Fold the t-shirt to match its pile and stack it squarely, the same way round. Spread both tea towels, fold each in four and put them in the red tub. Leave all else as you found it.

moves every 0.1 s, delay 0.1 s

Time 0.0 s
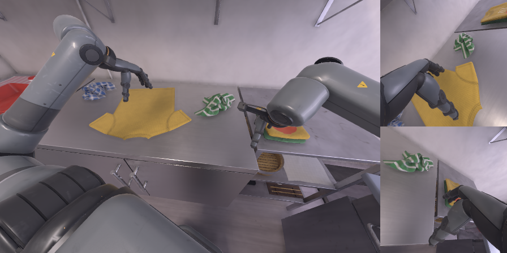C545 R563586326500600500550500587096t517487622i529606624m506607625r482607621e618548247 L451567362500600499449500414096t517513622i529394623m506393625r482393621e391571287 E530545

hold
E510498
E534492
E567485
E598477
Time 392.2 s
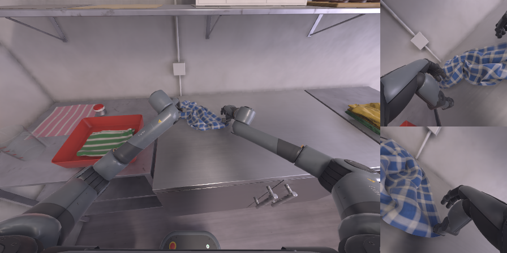C546 R556634398497595530491470595057t516510624i527583624m506583625r484582621e606586283 L486613383503598521488521403059t516491624i527416624m506415625r484415621e425604286 E500546

L535509503511503498500t501507500i501494500m500494500r499493500e512507498
L533511502511503498500t501504500i500496500m500496500r500496500
L529511502511503498500t500508500i501492500m500492500r499492500
L526512502510503498500
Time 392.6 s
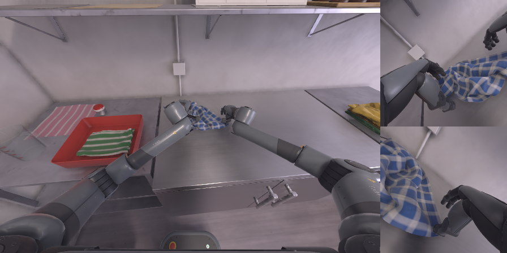C546 R556634398497595530491470595056t517510623i527583624m506583625r484582621e606586283 L500615385506594534485534407070t517497624i528410625m506410625r483409621e431607286 E500546

L522513503507502499500
Rt500498501 L518513504505501499500i500499500r500499500
L515513505505501499500
L511513505504501499500
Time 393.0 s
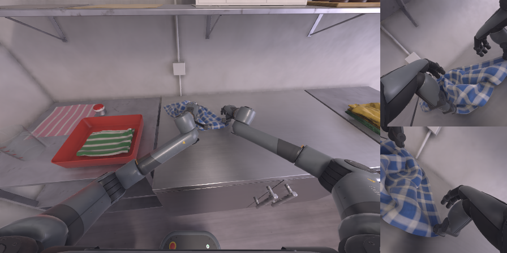C546 R556634398497595530491470595057t517510623i527583624m506583625r484582621e606586283 L510620387508589546483546413083t516503624i528403625m506403625r483403621e437609284 E500546

L508512504504501499500
L505509503
hold
hold
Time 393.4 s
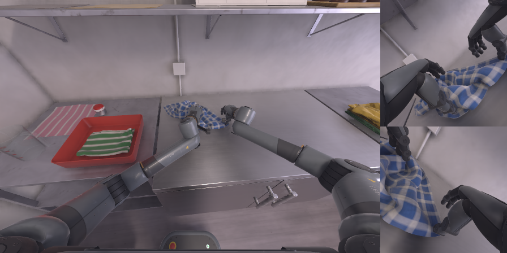C546 R556633398497595530491470595056t517511624i527583624m506583625r484582621e606586283 L515625389510585551483552416083t516503624i528403625m506403625r483403621e440611283 E500546

Rt499498500
hold
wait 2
Rt500498499 L499502501
hold
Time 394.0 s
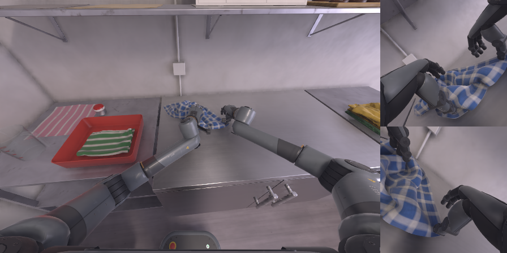C546 R556633398497595530491470595056t517511624i527583624m506583625r484582621e606586283 L515626389510585551483552416083t516503624i528403625m506403625r483403621e440611283 E500546

hold
L500500501
Rt499499500
hold
L500501503
Rt500499501 L499503505
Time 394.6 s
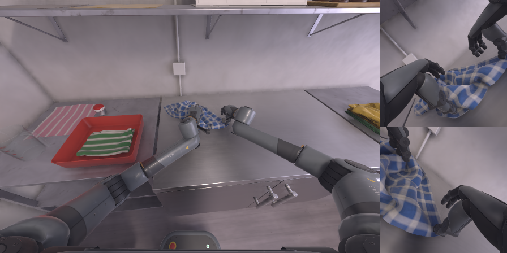C546 R556634398497595530491470595056t517510623i527583624m506583625r484582621e606586283 L515626389510585551483552416083t516503624i528403625m506403625r483403621e440611283 E500546

L499504506
L499505506
L500506505
L500507503
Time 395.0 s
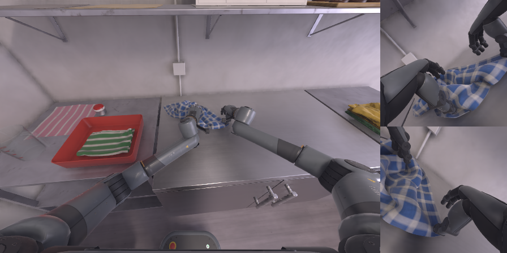C546 R556633398497595530491470595056t517511624i527583624m506583625r484582621e606586283 L514628391510585551483552416083t516503624i528403625m506403625r483403621e441610284 E500546

Rt500499500 L500507501
L500507500
hold
L500506501
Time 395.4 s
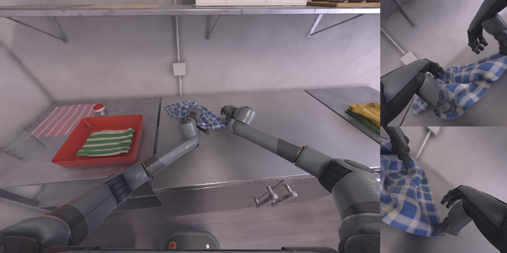C546 R557634398497595530491470595055t517511624i527583624m506583625r484582621e606586284 L514629392511585551483552416082t516502624i528403625m506403625r483403621e441611284 E500546

Lt501502499
Lt502503499
L499506501t502502500i500501501r500502500
L495505500i500501500m500501500r500501500e493500499
L491505498500500500500i500502500r500501500
L487506497499500500500t500504499
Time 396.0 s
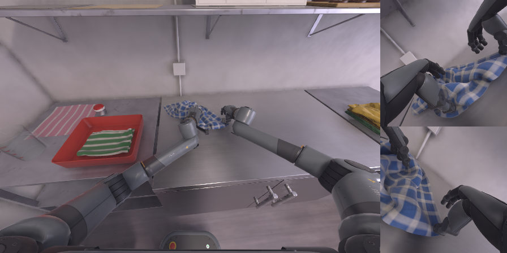C546 R556634398497595530491470595055t517511624i527583624m506583625r484582621e606586283 L514629391511586551483552416079t517500624i528404625m506403625r483404621e440610284 E500546

Rt499498500 L484506496498500501500t499502499i500502500m500502500r500502500
L481506496498500501500t499499500i500503501r501506500
L479506497497500501500t499490501i499508501m500505500r501507500
L478506498496500501500t499479499i499514500m500508499
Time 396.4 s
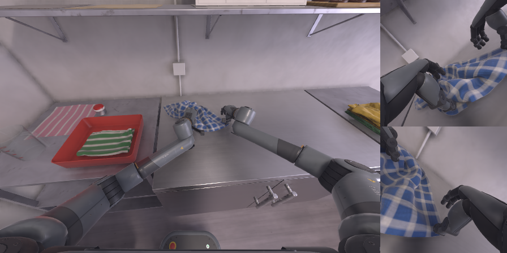C546 R556633398497595530491470595055t517511624i527583624m506583625r484582621e606586283 L508630389510587549483550415074t518497624i528406625m506405625r483406621e435611282 E500546

L479506498495499501500t500472497i499517500m500510500
L480504498495499501500t501473494i499517498m500511499r500504500
Rt500498500 L480502498495500501500t501481494i499514497m500512499r501506500
L482502499495500501500t500498498i500504498m500506499
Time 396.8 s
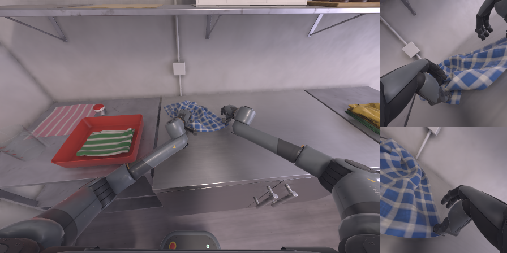C546 R556633398497595530491470595056t516511624i527583624m506583625r484582621e606586283 L499632388509590542483543412032t518469622i526425625m506416624r484412621e429610280 E500546

L484503499495500501500t499512502i500497500m500504500r501507500
L486503500496500501500t498526505i501486502m500495501r500501500
L489502500497500501500t499525503i501486501m500493501r500498500
L494501500
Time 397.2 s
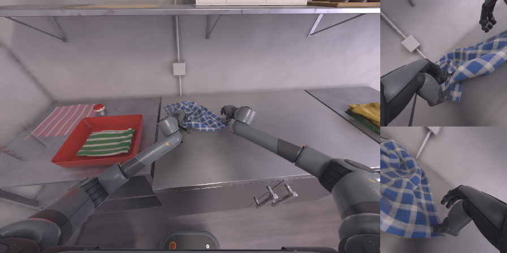C546 R556633398497595530491470595056t517511624i527583624m506583625r484582621e606586283 L492633387508593536481537409034t518474622i526426624m506422624r484419621e424609280 E500546

Lt500511500
Rt500499500 Lt499509500i500499500r500499500
Lt499508500
Lt499508500
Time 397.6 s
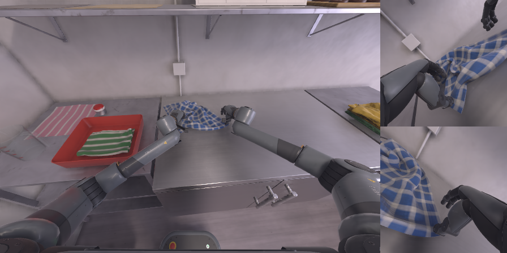C546 R556633398497595530491470595056t517511624i527583624m506583625r484582621e606586283 L490633387507593535481536409055t517488623i527416624m506416624r484416621e423608280 E500546

Lt499508500
L500504500499500500500t500506500i500501500m500501500r500501500
R499504500499497499500 L500503500t500506500
R498504500498493499500t500500501r500499500 L500501501499501501500t500501500i500503500m500503500r500502500
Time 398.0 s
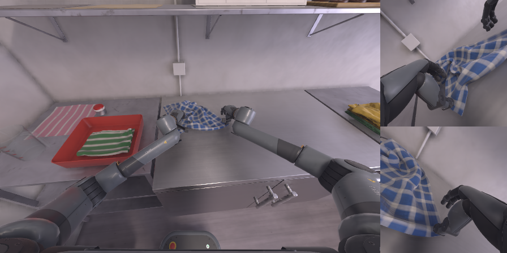C546 R556634398497595530490470595055t517511623i527583624m506583625r484582621e606586283 L490633387508594534481535408058t517490623i527416624m506416624r484416621e422608280 E500546

R497504500498491499500t500499500i500499500m500499500r500499500 L500499501499502501500t500496500m500501500r501506500e495495503
R497504499498490499500t500499500m500499500 L501497500499502500500t500488500i500505500m500502500
R496504499497488499500t500499500i500499500m500499500 L501496500499503500500t501478497i499510499m500505499
R496504499497487499500t500499500r500499500 L502497500498503501500t500499500i500501500m500501500r500501500
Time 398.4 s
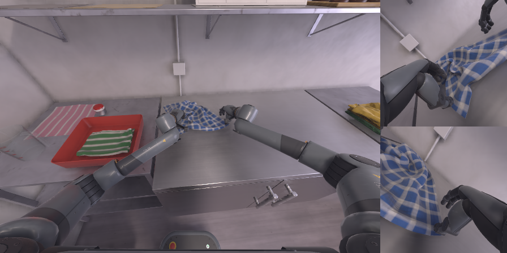C546 R555634397494597526476474594053t516513623i527582624m506582625r484582621e608582284 L490632386508594532479533408049t517484623i527420624m506418624r485421621e421606281 E500546

R496504499497486499500i500499500m500499500 L503499500495504502500i500499500m500501500r500499500
R496504498497485498500t501499500m500499500 L505500500492506502500
R496504499496485498500i500499500 L507501501491507503500
R497504499496484499500t501499500r500499500e495474513 L509502501490507503500r500499500
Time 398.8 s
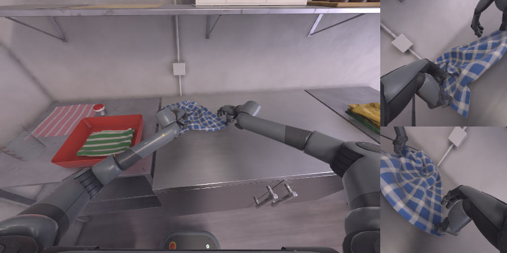C546 R553635396492598519456479587051t516514623i527582624m506581625r484581621e608573288 L492631386507597524470525408048t517485623i526421624m506420624r485421621e420603284 E500546

R499504499496484499500i500499500m500499500e492477515 L509502501490507503500
R499504499496485498500i500499500e490487513 L508503501490507503500
R497504500496488497500t500498501e489496510 L506504501491506503500
R497504500495491497500i500499500m500499500 L503504502493504503500
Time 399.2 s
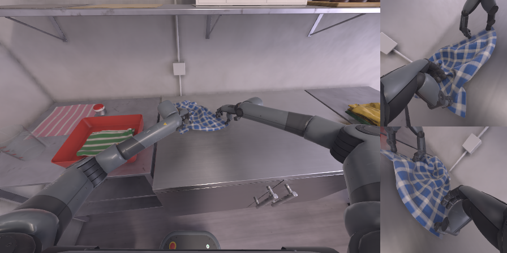C546 R552635396491599512437485576049t518515623i527581624m506581625r484580621e605564294 L496633385504600508459509409049t517486623i526421624m506420624r484421621e423597291 E500546

R498504499495494496500 L501504501495502503500
R498504499495496495500t499497500 L500505501496501502500
R499504500495496496500 L500505501497500501500
R499504500496496496500 L501505501498500501500
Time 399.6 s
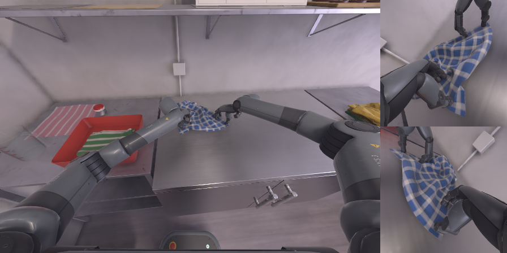C546 R551636395497600504430495571049t517514624i527580625m506580625r484580621e601564297 L496635385500600501456501410049t517486623i526421624m506420624r484420621e425595294 E500546

R499504500497497496500 L501506500498500501500
R499503500497498497500 L500505500
R500503499
Rt500501500 Li500499501
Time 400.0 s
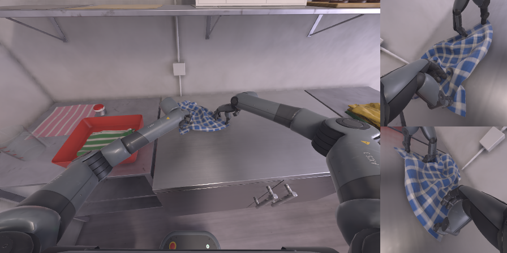C546 R551637396501600499427501569051t517512624i527580624m506579624r484580621e597564300 L496636385500600499456499410049t517486623i526421624m506420624r484420621e427594295 E500546

Lm500501501
hold
Rt500501500
Rt500503500i500497500m500498500r500497500 Lt500497500i500503500m500503500r500503500
Rt500505500i500495500m500495500r500495500 Lt500495500i499505500m500506500r500505500
R500504501t500505500r500495500 L500505500
Rt500505500i500495500m500496500r500495500 Lt500496500i499506500m500505500r500505500
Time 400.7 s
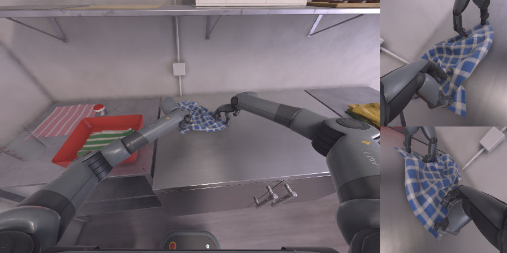C546 R551637395501600500427501569047t517515624i526578624m506578624r485578621e597564300 L496636385500600500456500410044t517484623i526423625m506423625r485423621e427594295 E500546

Rt500504500i500495500m500496500r500495500 L499505500t500496500i499506500m500505500r500505500
Rt500504500m500496500r500495500 Li499506500m500505500r500505500
Rt500504500i500496500m500496500r500495500 Lt500496500i499506500m500505500r500505500
Rt500505500i500496501m500496501r500495500 Lt500496500i499506500m500505500r500505500
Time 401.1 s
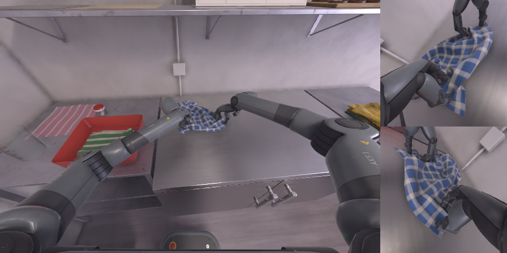C546 R551637396501600500427501569037t517520624i526573624m506572624r485571621e597564300 L496636386500600500456500410033t517479623i526429625m506430625r485429621e427594295 E500546

Rt500505500m500496501r500495500 Lt500496500i499506500m500505500r500505500
Rt500505500i500495500m500495500r500495500 Lt500496500i499506500m500505500r500505500
Rt500505500i499493500m500494500r500495500 Lt500496500i499506500m500505500r500505500
Rt500505500i499493500m500494500r500494500 Lt500495500i499506500m500505500r500505500
